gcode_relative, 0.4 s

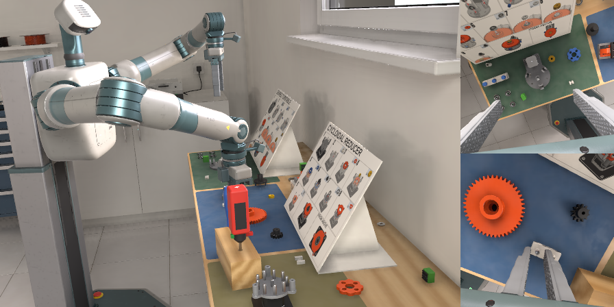R 589 -317 44, 0 0 -100, 46 -89 0, 24. L 484 320 312, 0 0 -100, 1 -100 0, 128. Base. Camera 716 -1596 606, -10 96 -28, 99 9 -6

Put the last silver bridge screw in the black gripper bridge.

T1 G91 G1 X-0.1 Y0.2 Z-11.1
